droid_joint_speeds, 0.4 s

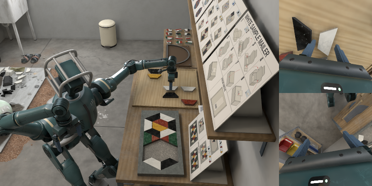R joints -6 137 44 96 -36 108 -142, 320 -266 1161, 0 0 -100, 0 100 0, 110. L joints 89 98 -75 72 86 -103 6, 279 686 891, -1 0 -100, -53 85 1, 63. Torso joints 252. Base. Camera 1140 -765 2130, -49 62 -61, 79 61 -3

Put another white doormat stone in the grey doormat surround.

[0.00, 0.00, 0.00, 0.00, 0.00, 0.00, 0.00, 0.00, -0.04, 0.02, -0.07, 0.02, 0.05, 0.10, 0.01, 0.42, 0.000, 0.000, 0.000, 0.000]
